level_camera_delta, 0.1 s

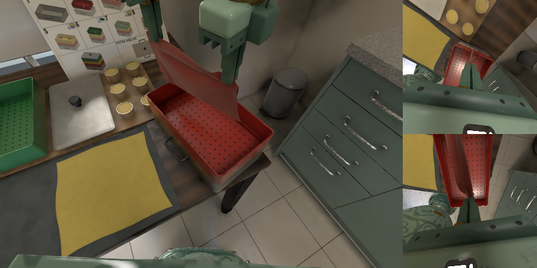R 50 209 260, 0 100 0, 66 0 75, 3. L -98 208 393, -1 100 0, 66 1 75, 2. Base. Head 2 57. Camera 1248, 0 84 55, 100 0 0

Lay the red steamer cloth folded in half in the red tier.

R494501471499508500500 L502501479499507500498 B500500500
